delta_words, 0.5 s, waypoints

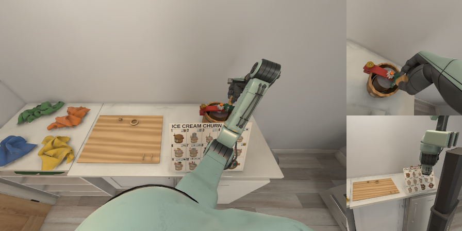R 318 473 540, 0 100 0, 18 0 98, 15, tips 19 38 148, 31 71 149, 7 72 150, -13 52 67. Base. Head -25 49. Camera 791, 0 75 66, 100 0 0

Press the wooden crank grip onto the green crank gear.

R left 1 down 21 away 1 tipright 1 close 14t500516495i499492497m500491496r500500500 B500500500 E500500
